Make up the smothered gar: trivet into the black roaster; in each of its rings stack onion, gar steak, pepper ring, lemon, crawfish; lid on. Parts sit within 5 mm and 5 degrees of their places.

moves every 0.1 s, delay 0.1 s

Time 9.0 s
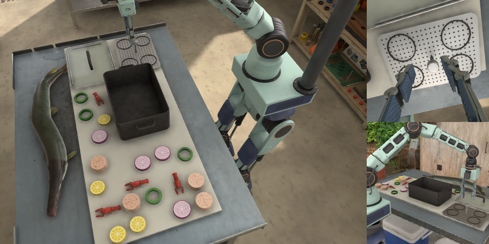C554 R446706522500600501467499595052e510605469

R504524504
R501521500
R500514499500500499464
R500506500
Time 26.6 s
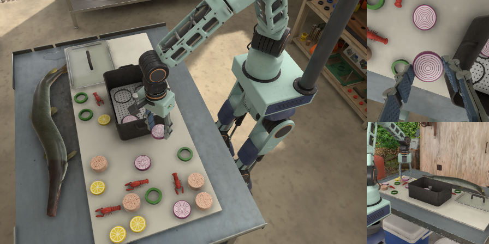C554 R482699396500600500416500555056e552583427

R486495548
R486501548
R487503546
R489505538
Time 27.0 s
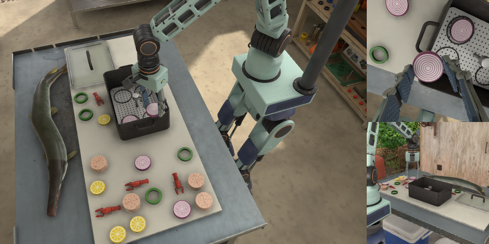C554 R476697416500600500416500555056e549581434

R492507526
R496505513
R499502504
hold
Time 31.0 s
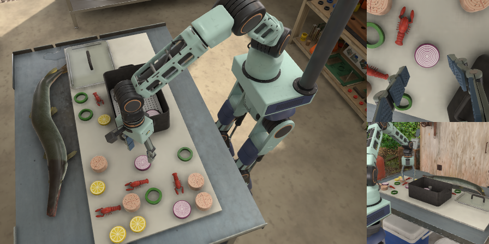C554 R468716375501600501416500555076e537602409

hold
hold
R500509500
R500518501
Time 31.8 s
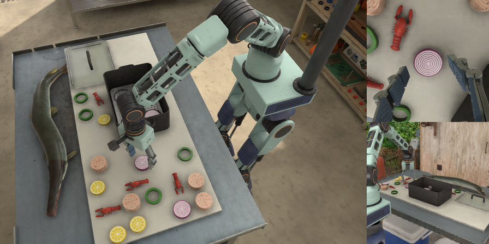C554 R468726375500600500416500555076e534607406

R500507500
R500503500
hold
R500500500
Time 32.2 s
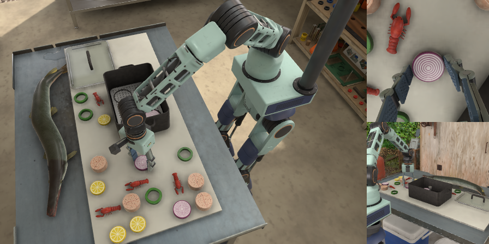C554 R468729375500600500416500555058e534608405

hold
hold
hold
hold
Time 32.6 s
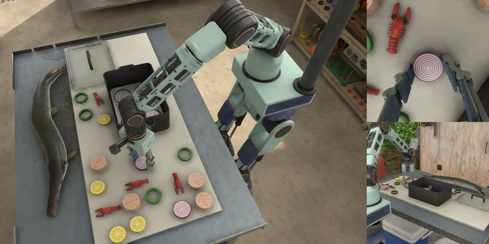C554 R468729375500600500417500555056e534608405

R500490501
R499479503
R497465508
R495457514
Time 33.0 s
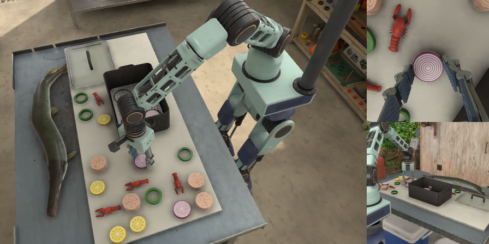C554 R468723376500600500416500555056e536604408

R493454521
R491456526
R489461531500501500500
R487467536
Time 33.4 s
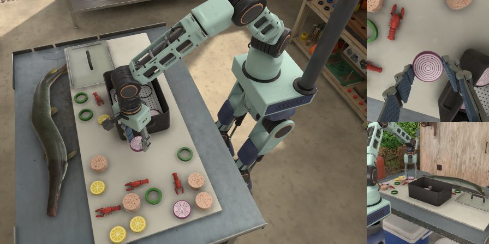C554 R464704386500600500417500555056e539595417

R485481543e498491516
R483493547
R482500548
R482501549
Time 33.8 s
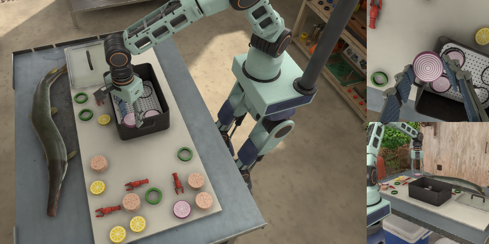C554 R458696405500600500417500556056e536592425

R482501550
R482502549
R482503549
R482504549
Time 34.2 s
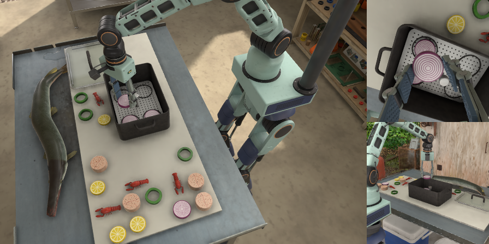C554 R450697426500600499417500556056e530592433

R482504549e484507514
R483503548
R486502538
R490502528
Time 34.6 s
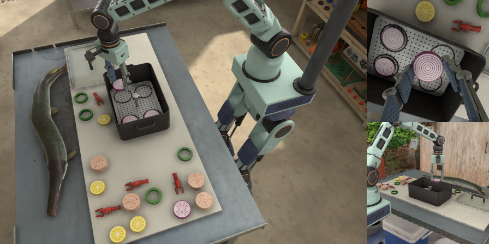C554 R442699447500600500417500556056e523595439

R495501514
hold
R500499500
hold
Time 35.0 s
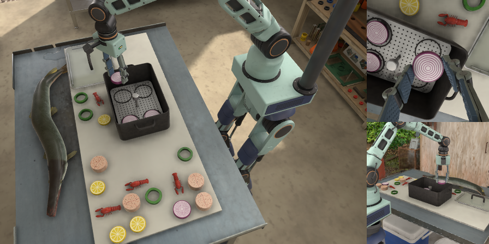C554 R441699452500600500417500556056e522596441

R500502500
R500511500
R500522500
R500534500
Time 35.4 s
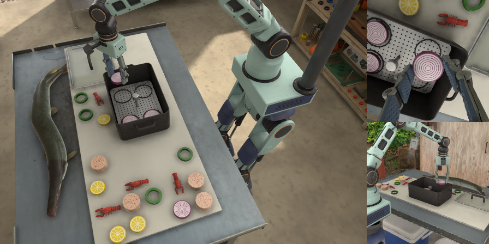C554 R441702452500600500417500556056e520597441

R500542500
R500542500
R500536500e488515495
R500525500
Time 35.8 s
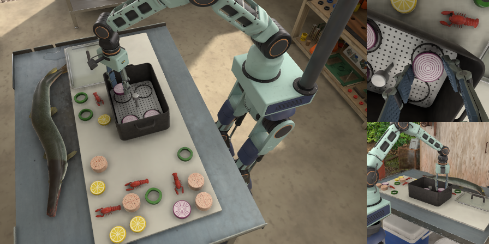C554 R440719452500600500417500556056e514604439

R500515499500500500513
R500507500
R500503500
hold
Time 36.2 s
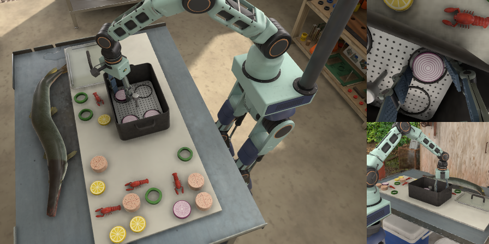C554 R441725452500600500417500556069e513606439

hold
R500490500
R500478500
R500462500
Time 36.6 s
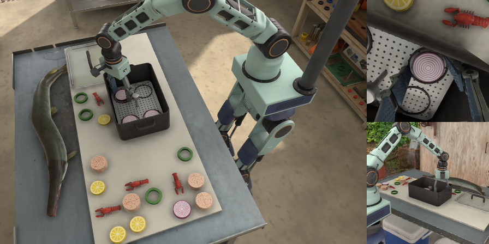C554 R440722452500600500417500556069e514604439

R500453500
R502449497
R506454490500500500506
R514472474500499500500
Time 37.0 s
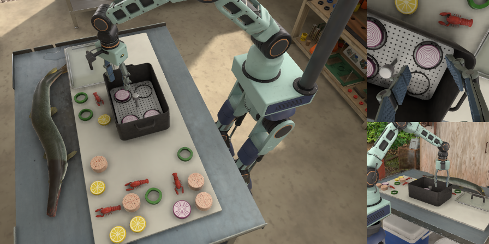C554 R441702451500600500417500556069e523595440

R521490460e521488483
R525500452500498499500e521491480
R525501451500497499500
R525501452500497500500
